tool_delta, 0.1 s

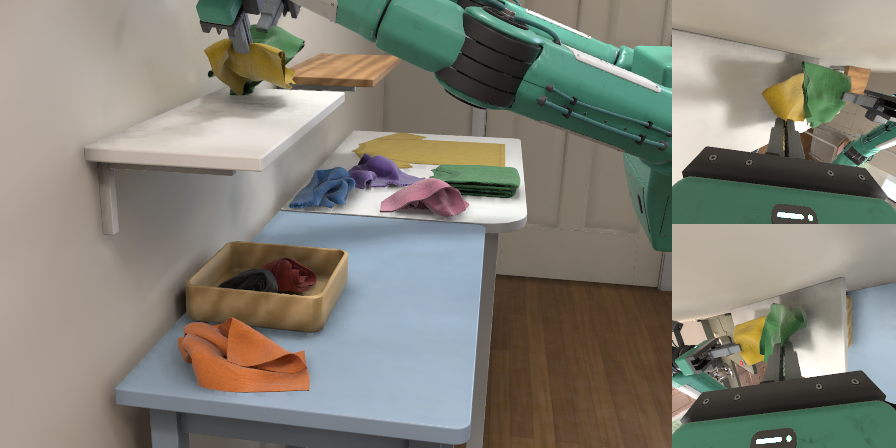R -118 102 1378, -28 70 -65, 13 70 70, 4. L -133 107 1181, 9 73 68, 27 -67 69, 4. Base. Camera 1328, 0 31 95, 100 -1 0

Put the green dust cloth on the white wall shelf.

R509505509500501500496 L508492506500500500502 B500500500
